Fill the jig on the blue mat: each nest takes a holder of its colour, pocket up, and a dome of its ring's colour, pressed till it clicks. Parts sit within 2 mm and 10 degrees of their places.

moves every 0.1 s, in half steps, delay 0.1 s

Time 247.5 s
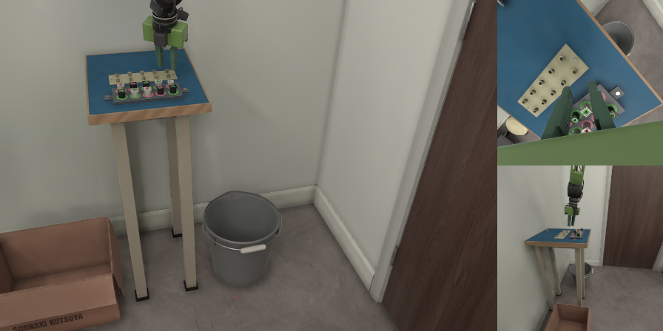C536 R446642563495598518598508481028e415481503

R484500554511464499500
R482500555509466498500
R481498557509466498500
R481500557509464498500
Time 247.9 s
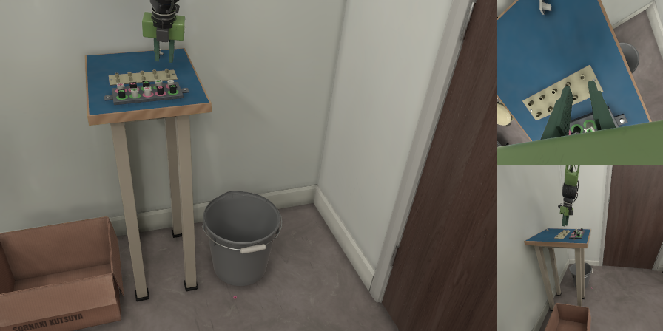C536 R442642575491597523599508508028e413484506

R482502555509464498500
R482502553509466498500
R483500551509466498500
R483502551508464500500
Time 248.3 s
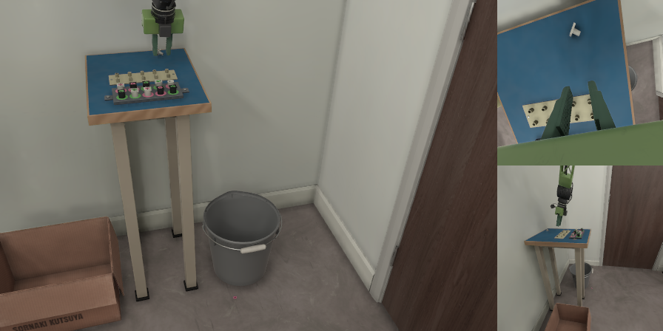C536 R438642587485596526594505535028e410490510

R483504549510464501500
R484504545511466499500
R485502544509466498500
R486504542509466498500
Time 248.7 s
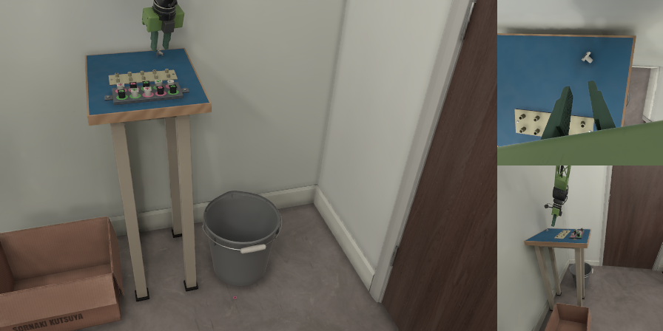C536 R434642597479594527581501559028e409496514

R487506538509466498500
R488504532509464498500
R490508528509464498500
R491508524511466499500
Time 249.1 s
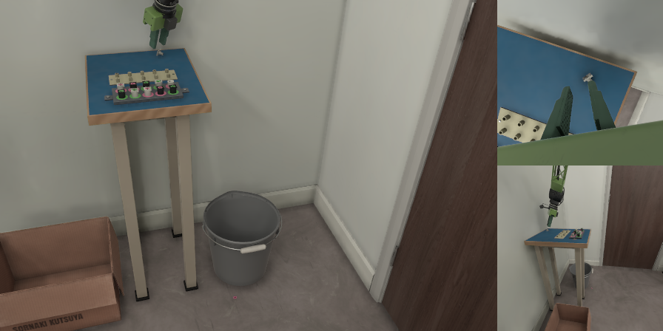C536 R431643606473593526562496578028e408504517

R492504521508466500500
R496506513506470500500
R497508510506476500500
R499504504506484500500
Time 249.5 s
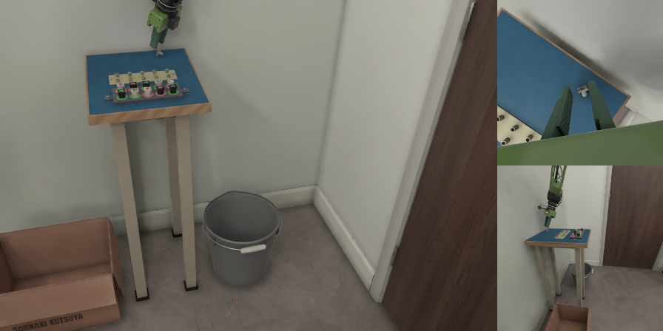C536 R430645610467591524540491591028e408511519

R499504502504490499500
hold
hold
hold
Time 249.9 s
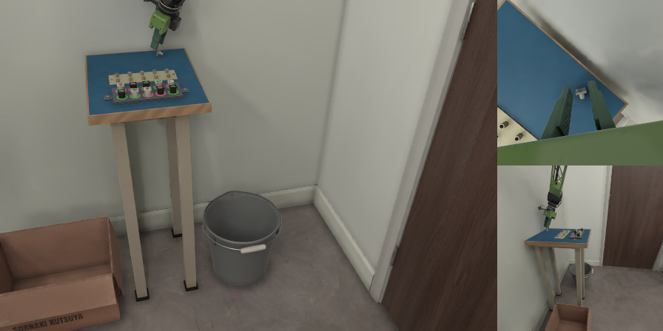C536 R429645611465591524532488594028e409513519

R500508500500498500500
R500514500
R500518500
R500516500
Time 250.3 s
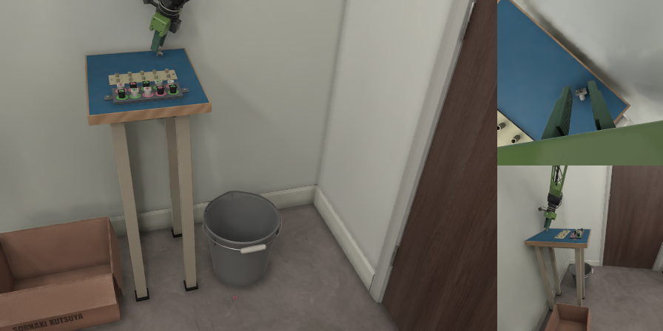C536 R429648611465591523531488594028e409514520

R500516500
R500514500
R500510500
hold
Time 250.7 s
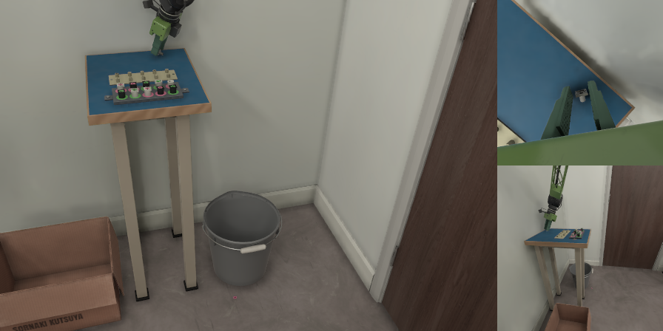C536 R429651611465591523531488594028e409517520

hold
R500500500500500500486
hold
hold
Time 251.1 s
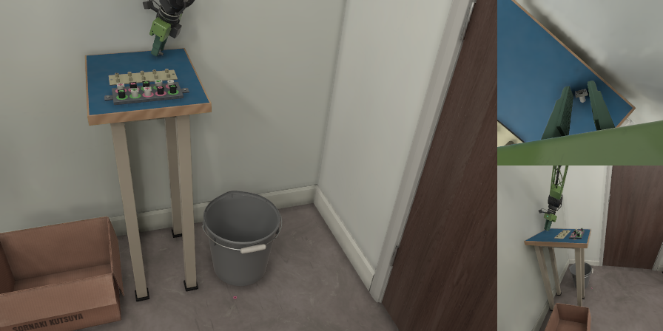C536 R429651611465591523531488594023e409517520

hold
R500498500
R500490500
R498480493498500499500
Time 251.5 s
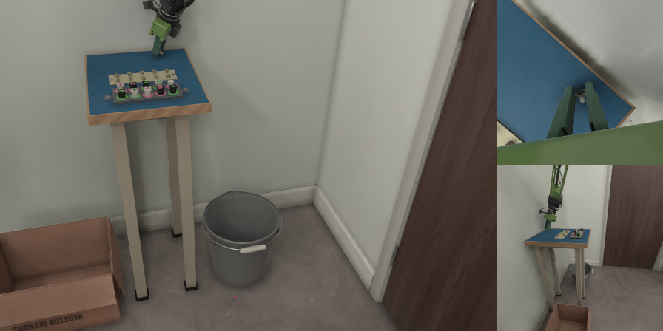C536 R429651611465591523531488594019e409517520

R488474471496500501500
R474474446491500503500
R465482423491500503500
R459494413491500503500
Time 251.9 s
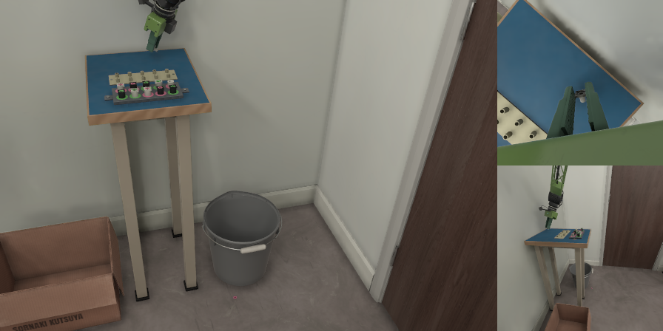C536 R426646603464591520532492595019e408509519

R461504415491500503500
R467514430491500503500
R478520454493500502500
R488518476495500503500
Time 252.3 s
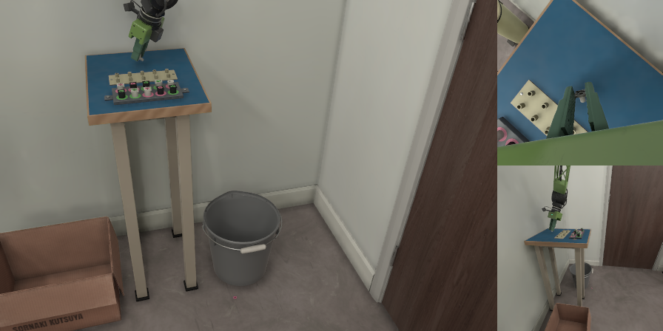C536 R418647587462591515532497595019e407498516

R497510491496500501500
R501504498
R500500500
hold
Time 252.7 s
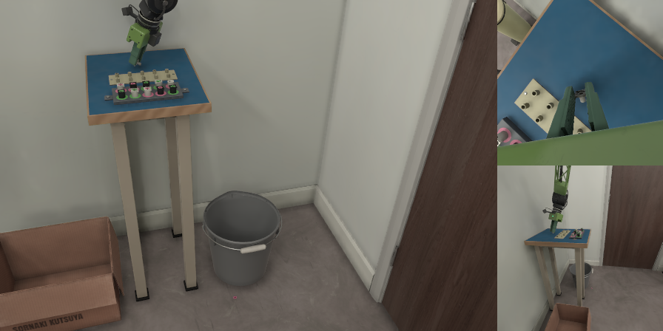C536 R417649584462591513532500595019e407499516

hold
hold
R500506500
R500510500
R500510500
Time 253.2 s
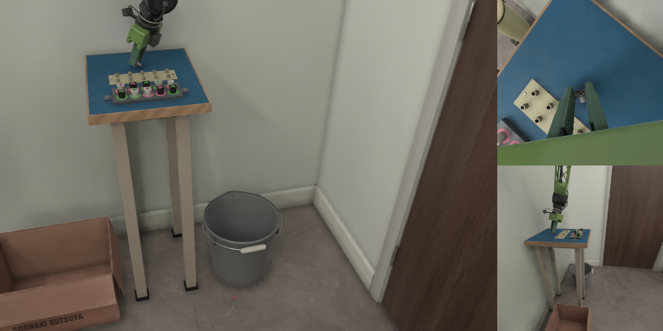C536 R417650584462591513532500595019e407499516

R500506500
R500504500
R500504500500500500510
R500502500500500500508
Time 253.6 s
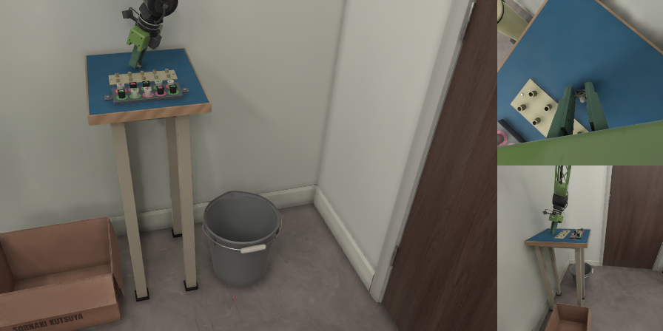C536 R417651584462591513532500595019e408500516

hold
hold
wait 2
R500486500
R500474500501500498500
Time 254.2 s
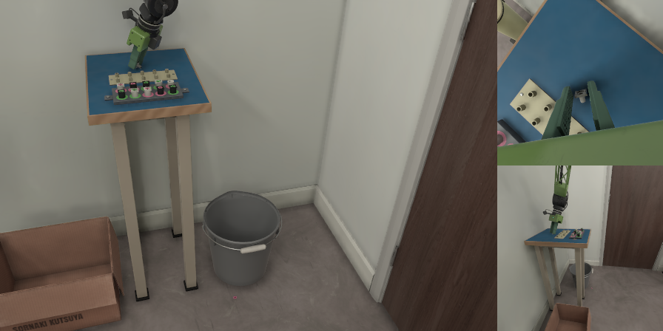C536 R417651584462591513532500595027e408501516

R502478501497500491500
R502490499493500481500
R503496497491500474500
R506494495490500470500
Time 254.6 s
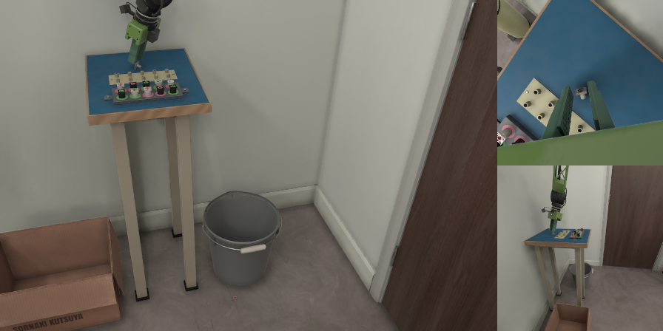C536 R417648584468594511532500595027e404496516

R507496498488500469500
R507496498489500467500
R507498498489500467500
R507498498489500467500
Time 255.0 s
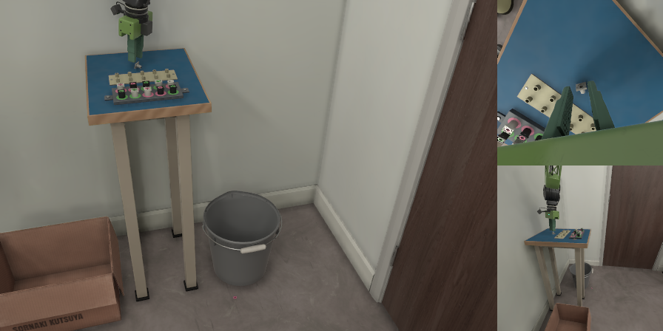C536 R419647583490599503532500595027e395491519

R507500498489500467500
R507500498489500467500
R507500498488500469500
R509500498490500470500
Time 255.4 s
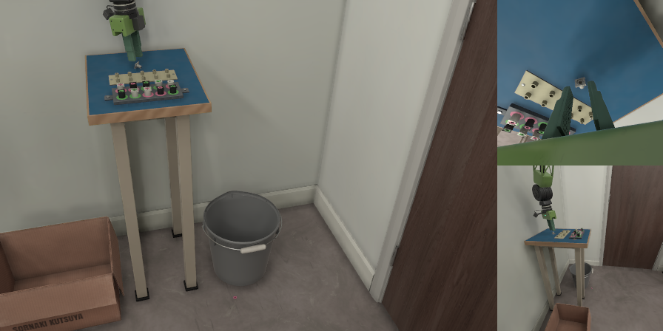C536 R420646583514599495532500595027e386490523

R507500498490500470500
R504500499491500474500
R502502501495500482500
R502500499497500489500
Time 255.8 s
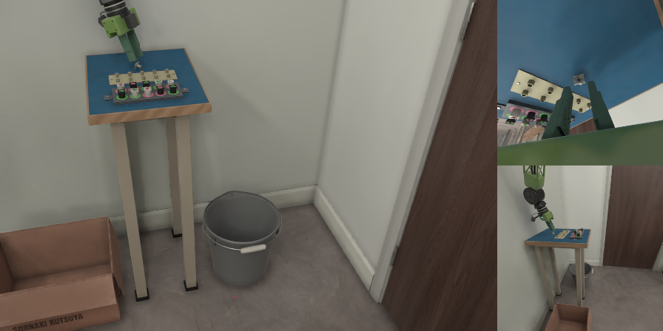C536 R422646583534593488532500595027e379493526

hold
hold
hold
R500500500
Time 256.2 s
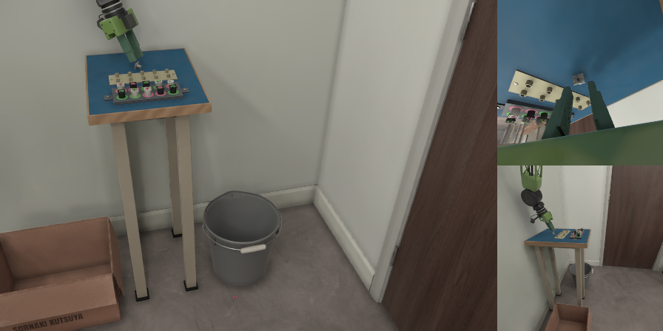C536 R422646582538591487532500595027e377494527

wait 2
R500506500
R500514500500502500500
R500518500
R500518500
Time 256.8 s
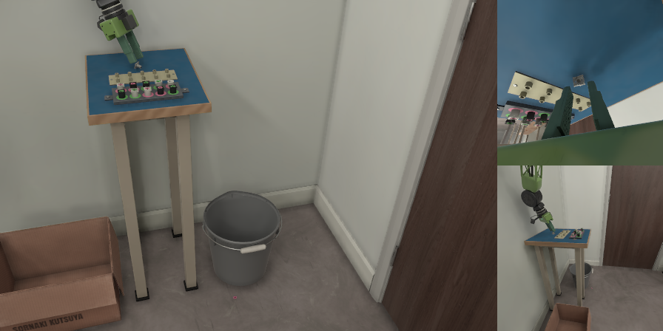C536 R422648582538591487533500594027e377495528

R500516500
R500514500
R500510500
hold
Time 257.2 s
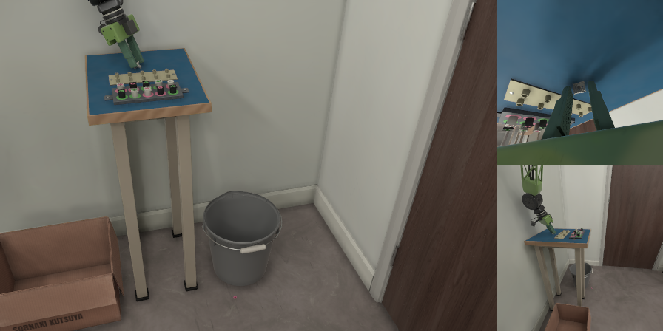C536 R422651582538591487533500594027e377498529

R500502500
R500500500500500500487
hold
hold
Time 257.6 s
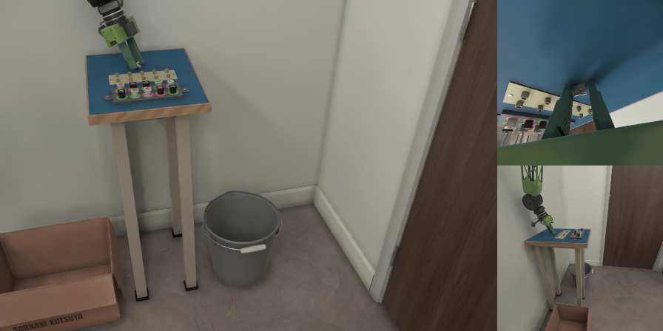C536 R422652583538591487533500594024e377499529

hold
R500498500
R501490498
R501482498502500501500
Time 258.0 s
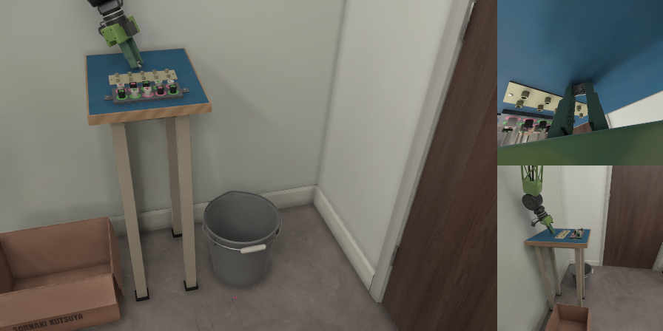C536 R422652582538591487533500594019e377499529

R503476497510504501500
R506476495520506504500
R512476489527508508500
R517476484530512511500
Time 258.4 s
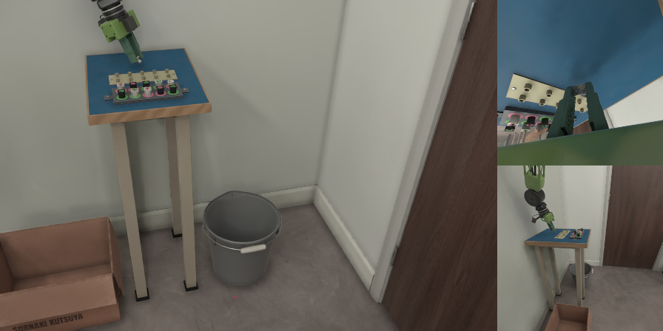C536 R423647582536593495536491593019e379492526

R521480477530514513500
R524482474529514515500
R528486471528516517500
R529488467526516518500
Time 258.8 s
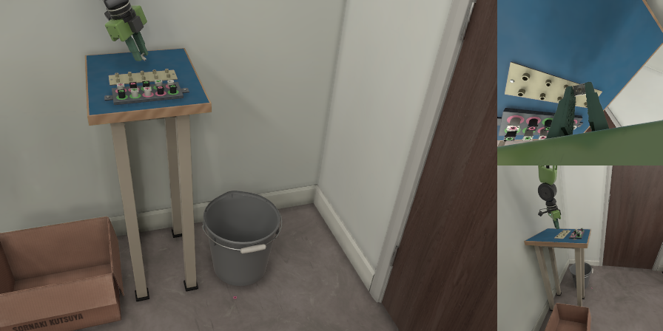C536 R428642576527595513548475584019e387482518

R529492465525516520500
R531490467523518519500
R531494465523518519500
R529498465521516521500
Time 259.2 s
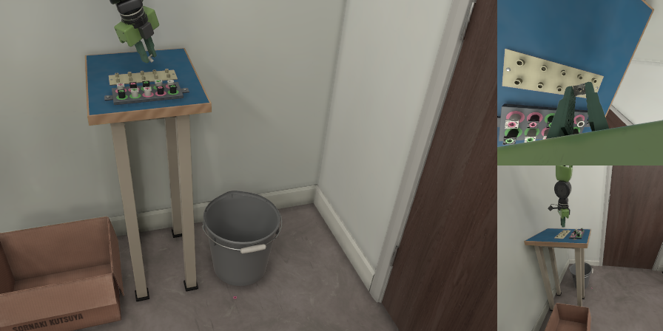C536 R435640569516595528562468571019e399476510

R529500465520516523500
R527498466520518525500
R526500468520518525500
R528500471520516525500
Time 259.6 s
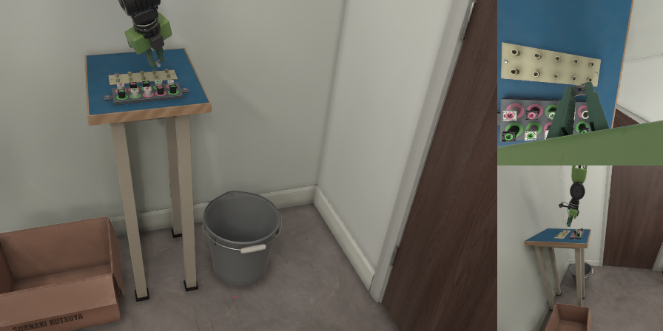C536 R441640562505591541576470557019e412475502

R525502472520516525500
R523502473520516525500
R521504477519514527500
R518506480519514528500
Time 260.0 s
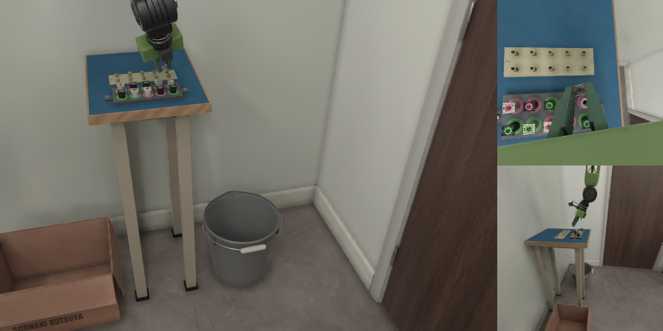C536 R445640557496585553586476545019e424477494

R515506484519512528500
R512506487519512528500
R509506490515510525500
R506506495513506520500
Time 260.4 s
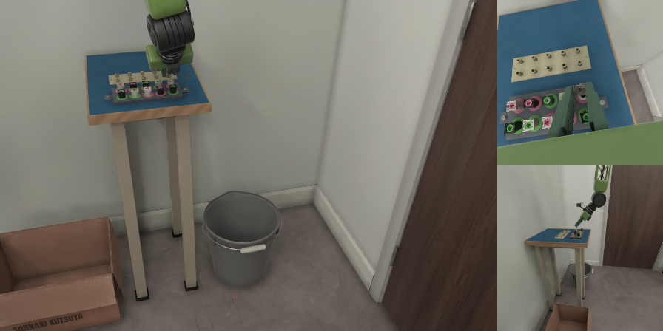C536 R449641552483573566594493532019e436483488

R501504498510504515500
R501506498507502511500
hold
R502500501
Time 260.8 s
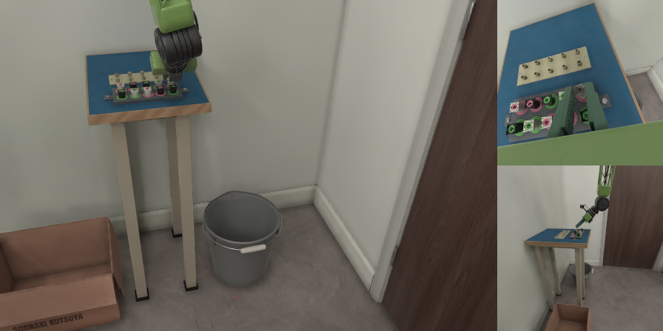C536 R450642552478567571596500530019e441488485

hold
hold
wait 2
R500504500
R501510498
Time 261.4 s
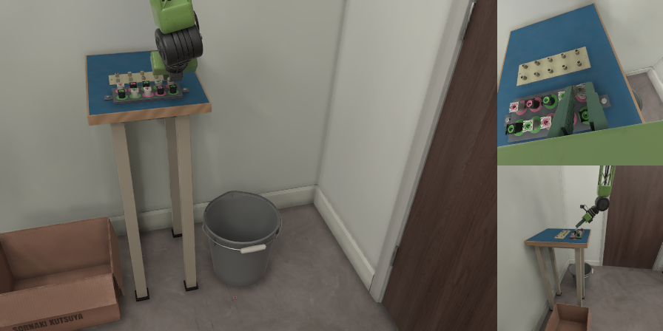C536 R450642552478567571595500530019e441489485

R501512498
R500512500
R498512499
R500514500
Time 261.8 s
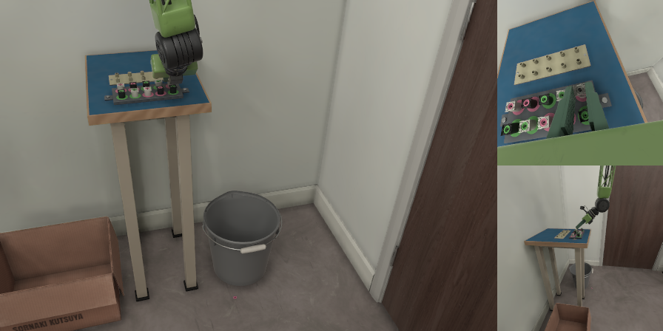C536 R450645552478567571595500530019e442490486

R500512500
R500510500500500500510
R501506498500500500503
hold
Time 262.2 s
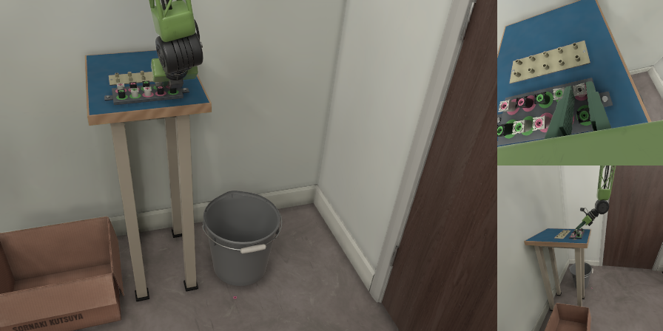C536 R450647552478567571595500530027e443493486

hold
hold
hold
hold
R499482502
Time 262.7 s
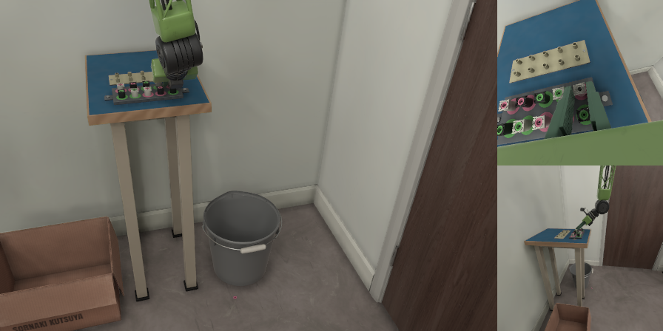C536 R450647552478567571595500530022e443493486

R500466500499502498500
R501464498495502490500
R503476497489504482500
R506482495485504475500
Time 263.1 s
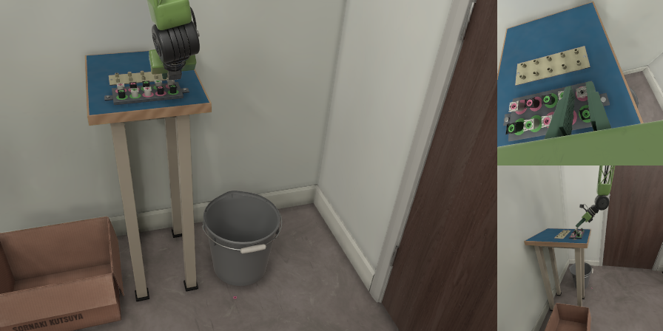C536 R450641552482570569596496529022e440487486

R504484493481504472508
R507486492477504472500
R508488488473502473500
R510488486472502475500
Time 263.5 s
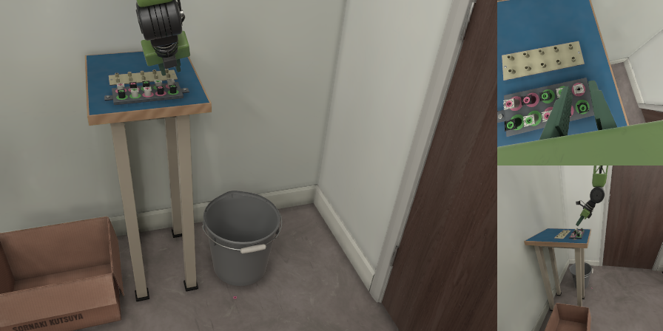C536 R451638550499581558594481528030e431477488

R511492483469502476500
R512494481468502480500
R512494481467502484500
R508498486473500492500
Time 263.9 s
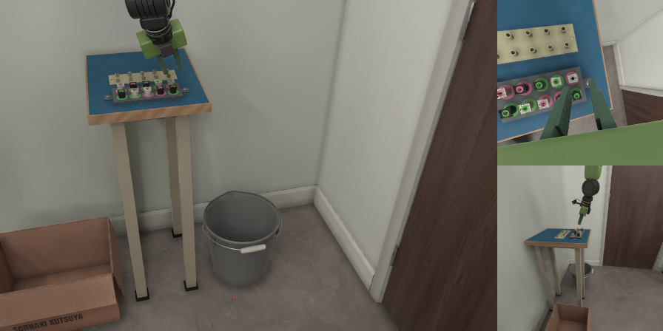C536 R454636546514591539591473532030e422470491

R503500490480500496500
R509500492484502497500
R511498493486502498500
R507500492485500500500
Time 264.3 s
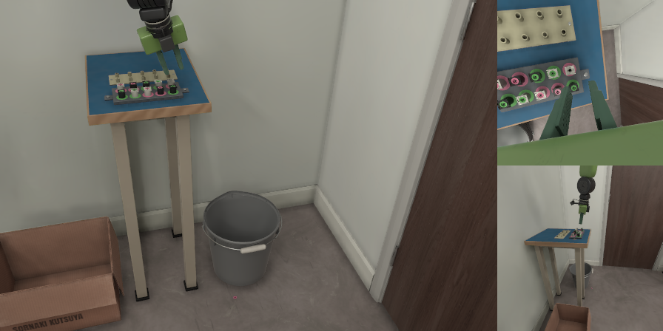C536 R455636543517595525590475535030e418468493

R503504488480500504500
R504506487476500512500
R502506486472500519500
R499508489477500522500
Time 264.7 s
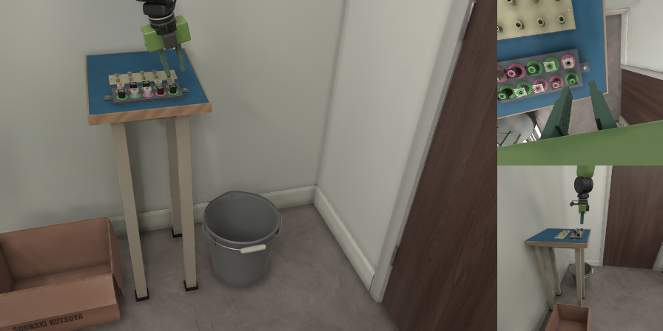C536 R456636541513599511591484538030e418469494

R499508496486500519500
R501506498492500514500
R500502500
hold
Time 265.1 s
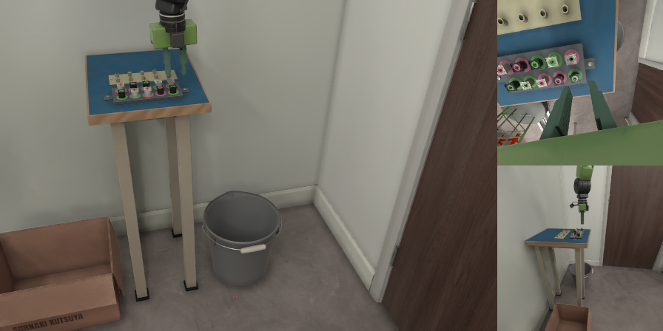C536 R456638540500600500592500539030e421474495

hold
hold
B500500499
B500500491
B500500476
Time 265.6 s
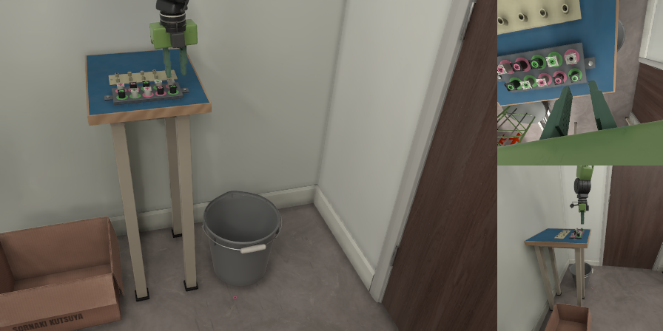C536 R456638539500600500592500539030e421474495

B500500458
B500500445
R500500498500500502500 B500500437
B500500435
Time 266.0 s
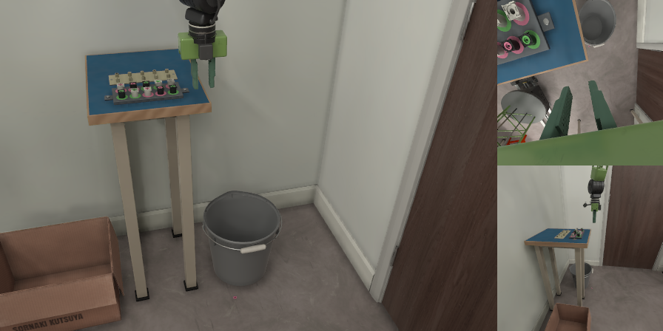C536 R476638523500600500596500529030e436474482

B500500437
B500500445
B500500458
B500500475
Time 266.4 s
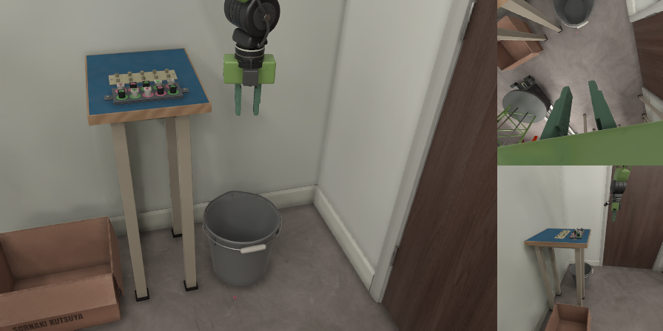C536 R506638487499600500600501508030e457474458

hold
hold
hold
hold
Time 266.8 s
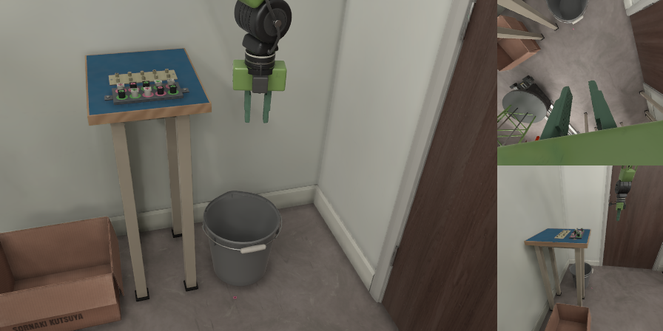C536 R509638482500600500600500506030e461474452

R500500500
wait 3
R500502500
R500508500e500508500
R500514500e500514500
R500520500e500520500
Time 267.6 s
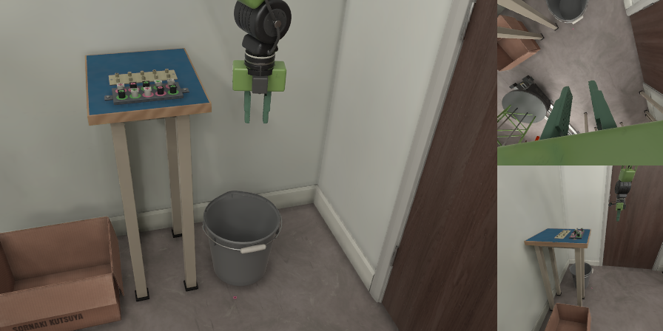C536 R509638482500600500600500506030e461475452

R500526500e500526500
R500532500e500534500
R500538500e500538500
R500544500e502542500
